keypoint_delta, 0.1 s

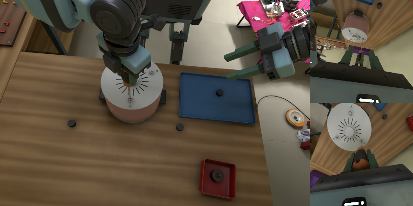R -40 444 265, 1 100 0, 75 0 -66, 33. L 217 406 279, -71 71 3, -6 -1 -100, 46. Base. Camera 730, 6 92 40, 100 -7 0

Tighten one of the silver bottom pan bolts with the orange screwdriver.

R500503501533500483468500515 L500500499500500501500500501 B500500500
